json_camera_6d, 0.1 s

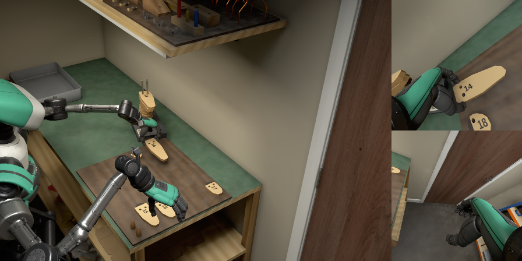R -88 248 1366, -2 83 56, 100 -1 5, 61, tips 15 9 124, 21 85 126, 4 85 125, -12 86 122, -28 88 109. L -204 45 2041, -1 82 57, -81 32 -48, 48, tips 15 -14 124, 24 -77 125, 6 -76 125, -10 -43 56, -22 -42 51. Base. Camera 1248, 3 -83 -56
{"right": {"position": [-0.088, 0.248, 1.366], "rotation": [-0.051, -0.562, 0.825, 0.998, -0.011, 0.054], "gripper": 0.061, "thumb": [0.015, 0.009, 0.124], "index": [0.021, 0.085, 0.126], "middle": [0.004, 0.085, 0.125], "ring": [-0.012, 0.086, 0.122], "little": [-0.028, 0.088, 0.109]}, "left": {"position": [-0.204, 0.045, 2.041], "rotation": [0.580, 0.470, -0.665, -0.814, 0.322, -0.483], "gripper": 0.048, "thumb": [0.015, -0.014, 0.124], "index": [0.024, -0.077, 0.125], "middle": [0.006, -0.076, 0.125], "ring": [-0.010, -0.043, 0.056], "little": [-0.022, -0.042, 0.051]}, "base": [0.000, 0.000, 0.000]}

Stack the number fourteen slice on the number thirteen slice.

{"right": {"position": [-0.088, 0.248, 1.366], "rotation": [-0.051, -0.562, 0.825, 0.998, -0.011, 0.054], "gripper": 0.062, "thumb": [0.015, 0.008, 0.124], "index": [0.021, 0.085, 0.126], "middle": [0.004, 0.085, 0.125], "ring": [-0.012, 0.086, 0.122], "little": [-0.028, 0.088, 0.109]}, "left": {"position": [-0.208, 0.036, 2.035], "rotation": [0.580, 0.470, -0.665, -0.814, 0.322, -0.483], "gripper": 0.033, "thumb": [0.016, -0.036, 0.120], "index": [0.023, -0.066, 0.124], "middle": [0.006, -0.066, 0.122], "ring": [-0.010, -0.042, 0.056], "little": [-0.022, -0.042, 0.051]}, "base": [0.000, 0.000, 0.000]}
